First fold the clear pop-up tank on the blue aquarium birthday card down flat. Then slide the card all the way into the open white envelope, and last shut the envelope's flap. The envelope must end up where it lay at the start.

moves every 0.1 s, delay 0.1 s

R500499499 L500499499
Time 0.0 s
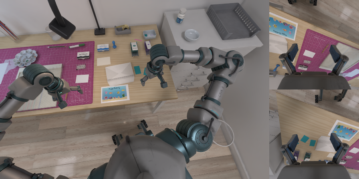C567 R526640325500600501410500457096e605599321 L416640302500600499410500457096e375596235

hold
R500498500 B500501499
R500498500 B500502498
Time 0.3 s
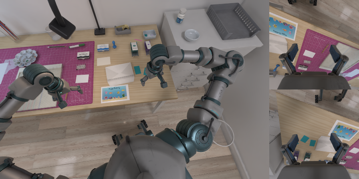C567 R526640325500600501410500457096e605599321 L416640302500600499410500457096e375596235

R500498500500499500500 L501498498500499500500 B499503497
R499498501 B499504496
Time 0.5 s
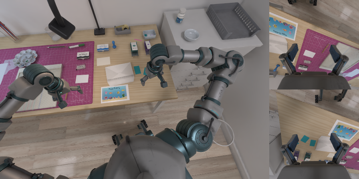C567 R526640325499600501410500457096e605599321 L416640302500600499410499457096e375596234

R499498502500499500500 B499505495
R499499503 L500499498500499500500 B499506494
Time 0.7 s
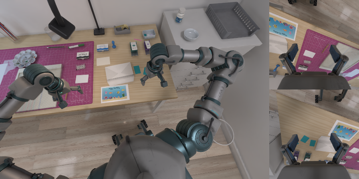C567 R526640326499600500410500456096e605599321 L417640302500600499410499456096e375596235

R500499503501499500500 L501499498500498500500 B499506493
R500498503501498500500 L501499497 B499507492
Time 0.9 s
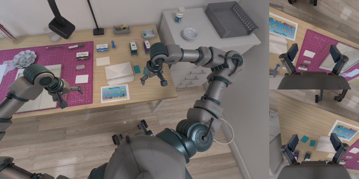C567 R526640327499600500410500456096e605599322 L417640301500600499410499455096e376596234

R500498504500498500500 L501499498501498500500 B499508492
R499498505500498500500 L501499498 B499509491
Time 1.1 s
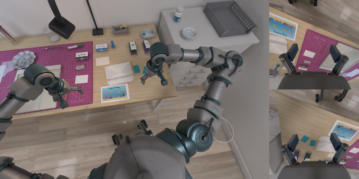C567 R526640328499600501411500454096e605599322 L417640301500600499411499455096e375596234

R498498505500498500500 L501499497500498500500 B498510490
R499498506500498500500 L502499497500498500500 B498511489
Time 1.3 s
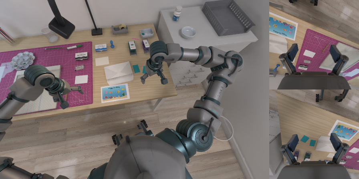C567 R526640329499600500412500453096e604600321 L417640301500600499411499454096e375596234

R500498506501498500500 L503498497500498500500 B498511488
R499499507501497500500 L502498498500497499500 B498512487
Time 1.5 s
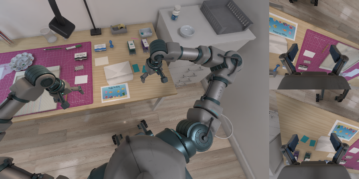C567 R526640331499600500413500451096e604600322 L418640301500600499412499452096e376596234

R499499508500497500500 L502499498500497499500 B498512487
R499498507500497500500 L502499498500497500500 B498513486
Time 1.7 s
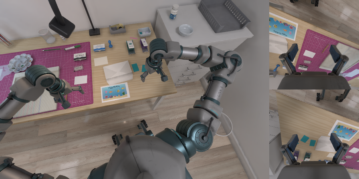C567 R526640333499600501414500449096e604600322 L418640300500600499414500450096e376596234

R499498508 L502499497500497500500 B498514485
R499499508501498500500 L503498497500497500500 B498515485
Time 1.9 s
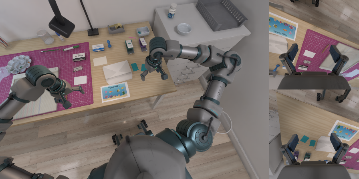C567 R526640334499600500415499448096e604600323 L419640300500600499415499448096e376596234

R498498508501497500500 L502499497500497500500 B498515485
R497498509500496500500 L502499498500497500500 B498515484
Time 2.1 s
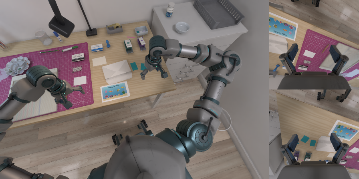C567 R525640337499600501416500446096e603601323 L420640300500600499416499446096e376596234

R498498509500496500500 L503499498501497500500 B498515483
R498499510500497500500 L504498498501497500500 B497516483
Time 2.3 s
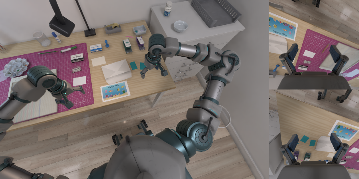C567 R525640339499600500417500444096e603601324 L420640300500600499417499444096e376596234

R498498510501497500500 L504498497500497500500 B497517483
R497498509501497500500 L503499497500497500500 B498517483
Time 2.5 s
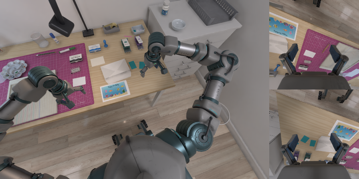C567 R525640341499600500418499442096e602601323 L421640299500600499418499442096e376596235

R497498509500497500500 L502499497500496499500 B498517482
R497499510500496500500 L502499498500496499500 B497517482
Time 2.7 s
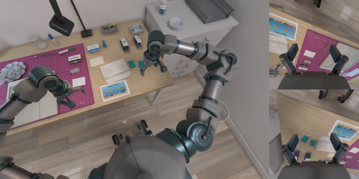C567 R524640344499600501420500440096e601601325 L422640299500600499420499440096e376596235

R498498510501496500500 L503499497500496500500 B497517482
R497498509501497500500e494497503 L504498497500497500500 B498517482
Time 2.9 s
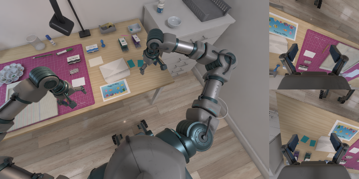C567 R524640346499600500422500437096e600601325 L423640299500600499422500437096e376596235

R497498510500497500500 L504498498500497500500 B498517482
R496499511500496500500 L503499498500496500500 B497517482
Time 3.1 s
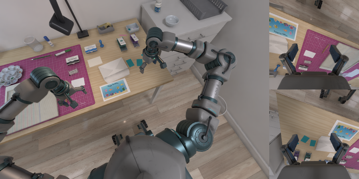C567 R523640349499600501424500436096e599600326 L423640298500600499423500436096e376595235

R497499510501496500500 L503499498500496500500 B497517482
R497498509501497500500 L504498497500497500500 B497517482
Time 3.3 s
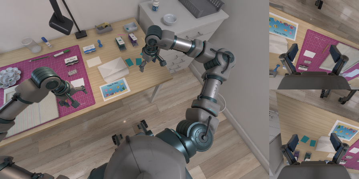C567 R523640351499600500426499433096e598600326 L424640298500600499426499433096e377595235

R496498509500497500500 L503499498500497500500 B498516483
R496498509500497500500 L503499498501497500500 B498516483
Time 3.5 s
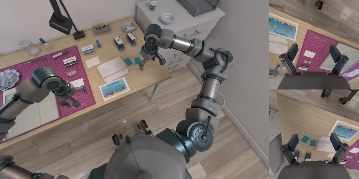C567 R522640353499600501427500432096e597600326 L425639298500600499427499432096e376595236

R496498510501497500500 L503499499500497500500 B498516483
R496498508501496500500 L503498498500497500500 B497516483
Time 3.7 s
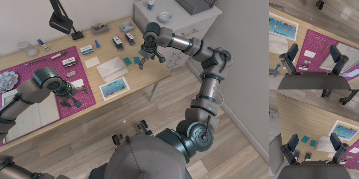C567 R522640356499600500429500430096e596600327 L426640298500600499429499430096e377595235

R496498508 L503499498500497500500 B497515484
R497499508500497500500 L503499498500497500500 B498515485
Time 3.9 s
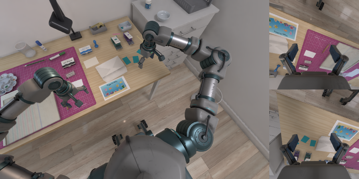C567 R521640357499600500430500428096e594600327 L426640298500600499430499428096e377594236

R496499508500497500500 L503499498500497499500 B498514485
R496499508500497500500 L502499499500497499500 B498514485
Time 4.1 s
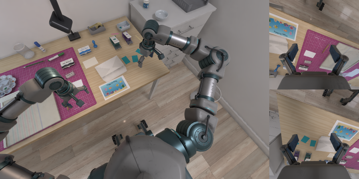C567 R520640360499600500432500427096e593600328 L427640298500600499432499427096e377594237

R497498507501497500500 L502499498501497500500 B498513486
R497498506501497500500 L503498498501497500500 B498513487
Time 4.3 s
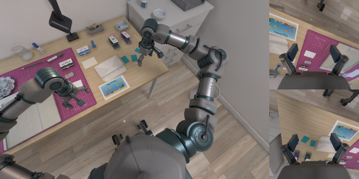C567 R519640362499600500434499425096e592600329 L428640297500600499434499425096e378594237

R496498505 L503498498500497500500 B498512488
R497498506500498500500 L503499499500498500500 B498511488
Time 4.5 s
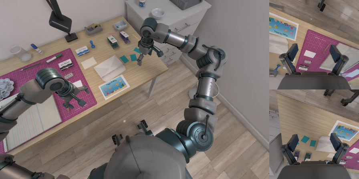C567 R519640364499600500436500423096e591600330 L429640297500600499436500423096e378594237

R497499505 L502499499500498500500 B498510489
R498499505500498500500 L502499499500498500500 B499510490
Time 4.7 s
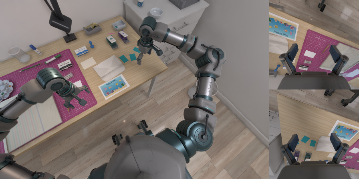C567 R518640365499600500437500422096e589600330 L429640297500600499437500422096e378594237

R498498504501498500500 L502498499 B499509490
R497498504501498500500 L502499499500499500500 B499508491
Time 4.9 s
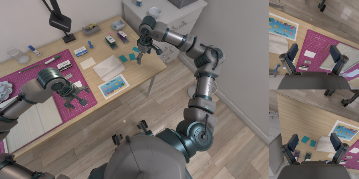C567 R518640366499600500438500422096e588600330 L429640297500600499438500422096e378594237

R498498503 L502499498500498500500 B499507493
R498498503500499500500 B499507493
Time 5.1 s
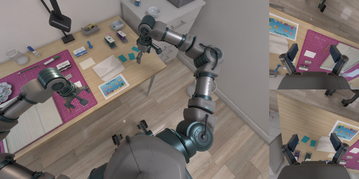C567 R517640367499600501439500421096e588600330 L430640297500600499439499421096e378594238

R498499502500499500500 L501498499500499500500 B499506494
R499499501 L501498499 B499505495
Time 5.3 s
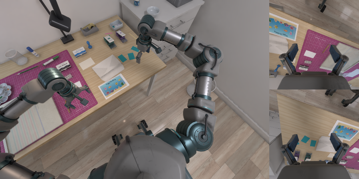C567 R516640368499600500440500420096e587600331 L430640297500600499440499420096e378594238

R499498501500499500500 L501499499500499500500 B499503496
R500498501 B499502497
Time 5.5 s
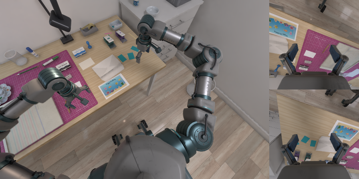C567 R516640369499600500440500420096e586600331 L430640297500600499440499420096e378594238

B500502498
L501498499
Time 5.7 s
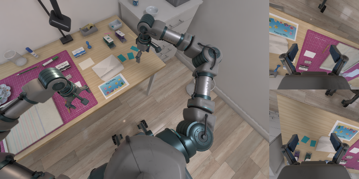C567 R516640369500600500440500420096e586600331 L431640297500600499440499420096e378594238

hold
R499498499
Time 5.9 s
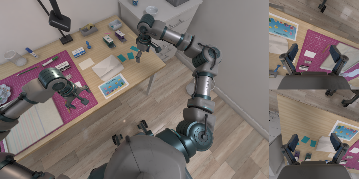C567 R516640369499600500440500420096e586600331 L430640297500600499440499420096e378594238

hold
hold
R499500498500501501460 L501502500500500500460
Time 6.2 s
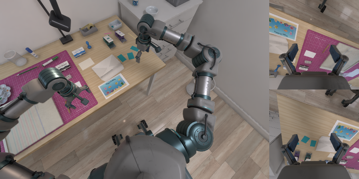C567 R516640369499600500440500420096e586600331 L430640297500600499440499420096e378594238

R496507491498505505460 L507519508500500500460
R493516484496509509460 L513537517500500500460
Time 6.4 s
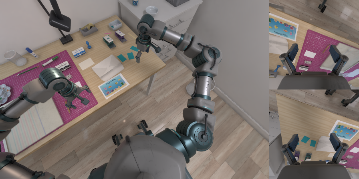C567 R516640369498600500439499421089e586601331 L431641298500600499440499420091e378594239

R492520482495511510460 L517542523500500500460
R491520482494511511467 L520539526501501500460
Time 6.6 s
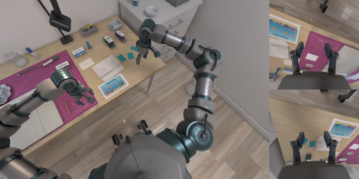C567 R514645365491600497434492426052e589603330 L434651302500600498440499420056e380598243

R491519481494511512500 L524531530501505500460
R491519480494511512500 L527524534501510500468e526511536
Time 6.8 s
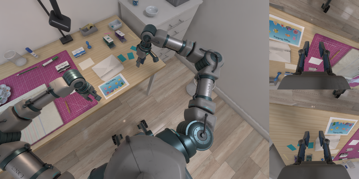C567 R512649361482598494429483432030e592606329 L439659308500600498439499421022e383602249

R490519481495511512500 L530517538502513500500
R490519481495511512500 L531512541502514500500
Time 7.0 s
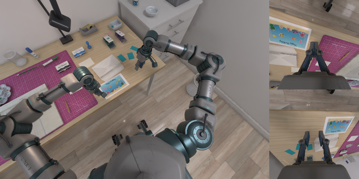C567 R509654358473596492425474439030e595610327 L445664316500600498432499426000e389604257

R491519481494511512500 L532510542501514500500
R491519481494512511500 L530510539502513500500
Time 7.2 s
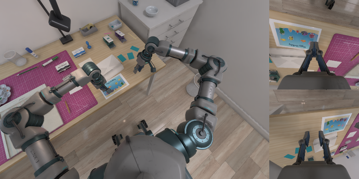C567 R508657355466594492424468444030e599613326 L450666323500600499427499432000e396606265

R490519481494512511500 L522511528502509500500
R490517482495510511500 L512513515502505500500
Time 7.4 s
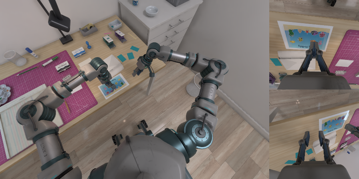C567 R505663350456589491422457455030e602616323 L458669333500600499419499441000e405608272

R494510488497506507500 L504514506e508507505
L500512501
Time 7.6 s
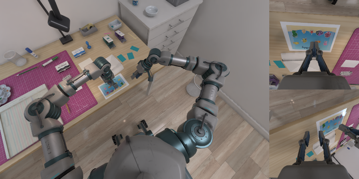C567 R503667347449586491422450462030e604618322 L460673335499600499418499443000e409611274

L499507498
L499502498
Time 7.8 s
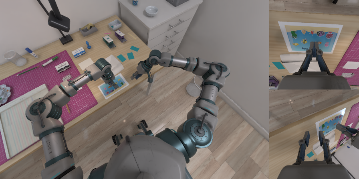C567 R503667346448585491423449463030e605619321 L460675336500600500418499443000e409611275

hold
hold
hold
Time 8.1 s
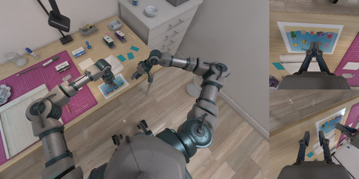C567 R503667346448585491423449462030e605619321 L460676336500600500418500443000e409612275

hold
L499497498
R499497498
L500497498
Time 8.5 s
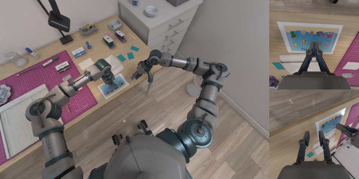C567 R503667346448585491423449462030e605619321 L460676335500600500418500443000e409612274

hold
hold
hold
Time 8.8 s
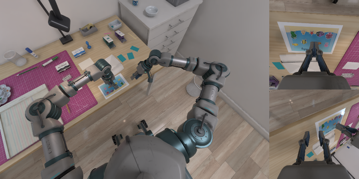C567 R503667346448585491423449462030e605619321 L460675335500600500418500443000e409612274

R499503490498503508500 L499503501500501500500
R498507481496506515500 L499508503500502500500
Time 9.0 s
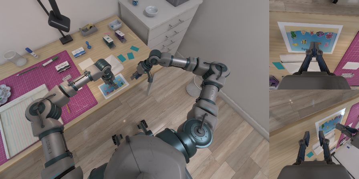C567 R503667346448585491423449462030e605619321 L460675335500600500418500443000e409612274

R498509478495507518500 L502508503
R497508478495507518500 L504505503
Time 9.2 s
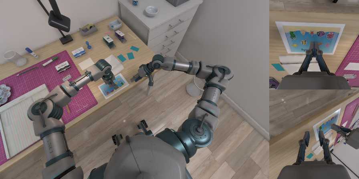C567 R502669342436577492429437468030e610621318 L460678337500600500417500444000e410613275

R497508478495506518500 L505504503
R496508478495506518500 L505503502
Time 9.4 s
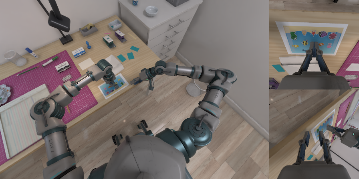C567 R501672337426567492436427474030e614623314 L461679337500600500417500444000e411614276

R495508479495506518500 L504505502
R493508479495506517500 L504507501
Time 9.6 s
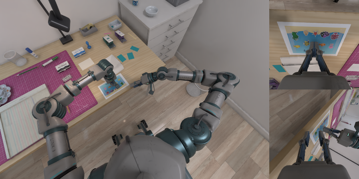C567 R500674333418556494446418479030e618625310 L462680338500600500417500444000e412614277

R492508480495506516500 L502507500
R492508480496506516500 L501504499
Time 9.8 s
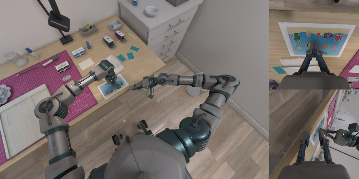C567 R498676329411545495456412484030e620627308 L463682339500600500417500444000e413616277

R492507482497505513500
R492505486497503510500 L501502497
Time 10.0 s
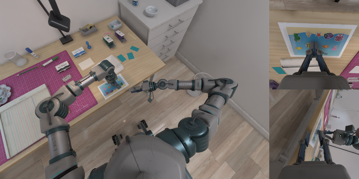C567 R497678325406535498466407489030e621632306 L463682339500600500417500444000e413616277

R492503488498502509500 L501502496
R493504487498503510500 L504502493
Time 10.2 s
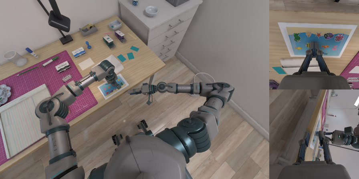C567 R495679322404528499472404491030e621638303 L463682339500600500417500444000e413616277

R492505485497504511500 L508502487
R492507485496505513500 L511502482
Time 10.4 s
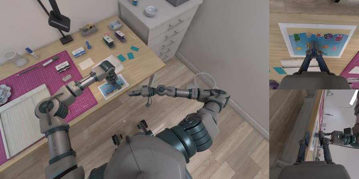C567 R494680320402520501479402493030e621648296 L464682337500600500417500444000e413616277

R492506484496505514500e480574426 L512502481e499499499
R492507484496506513500e466572413 L512502481
